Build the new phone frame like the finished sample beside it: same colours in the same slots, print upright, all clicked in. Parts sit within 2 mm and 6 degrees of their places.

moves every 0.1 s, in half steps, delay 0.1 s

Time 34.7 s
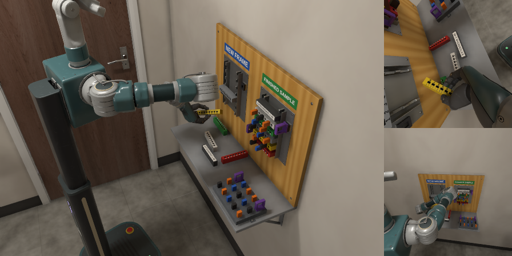C538 R513737574581531551507580440016t515529624i524561625m506561625r490542557l478542551e507664509

R517468494528522487500
R517470494528524487500
R517470494528524487500
R518470496528522487500
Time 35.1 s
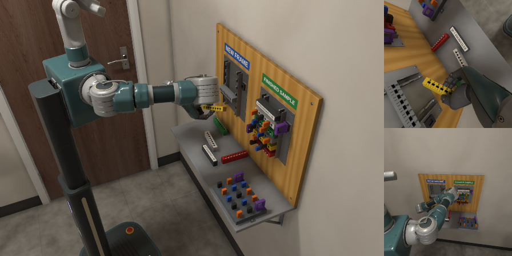C538 R517729572591513540506590457016t515529624i524561625m506561625r490542557l478542551e507665506

R518470496528520487500e500496498
R518474496528520487500e499490504
R518476498528520487500
R518478500528520487500
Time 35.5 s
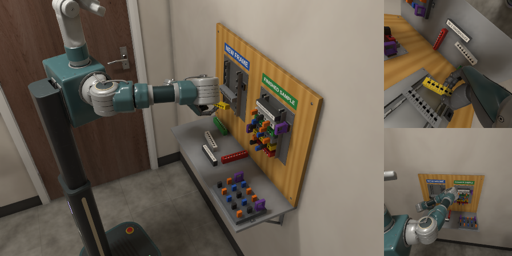C538 R522723570596498526509596475016t515529624i524561625m506561625r490542557l478542551e507665506

R518482500526518488500
R515488501522516491500
R510492500517512492500
R507496502513506495500
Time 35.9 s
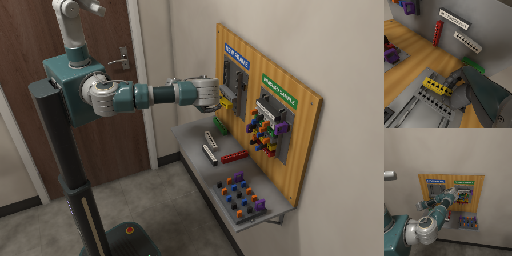C538 R526719570598486511515599492016t515529624i524561625m506561625r490542557l478542551e507666506

R502498501507504496500
R500498500505502497500
hold
R498498500
